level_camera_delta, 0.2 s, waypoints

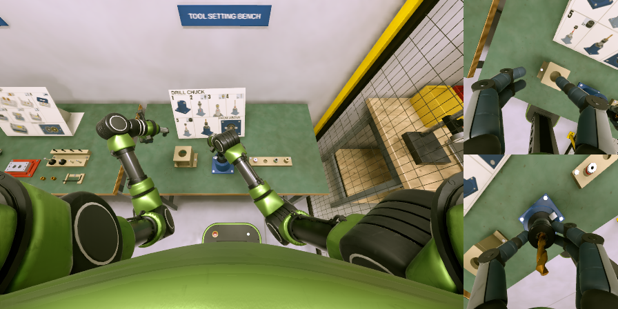R -52 785 406, 10 99 13, 82 -1 -57, 32, tips 0 -25 145, 12 25 147, -12 25 146. L -338 673 426, -11 94 32, 94 0 34, 47, tips 0 33 146, 12 -31 146, -12 -31 147. Base. Head 0 63. Camera 1809, 0 89 45, 100 0 0

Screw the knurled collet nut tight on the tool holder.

R501500500500501500501t500499500i500502500m500501500 L500500500500500500501t500500500i500500500m500499500 B500500500
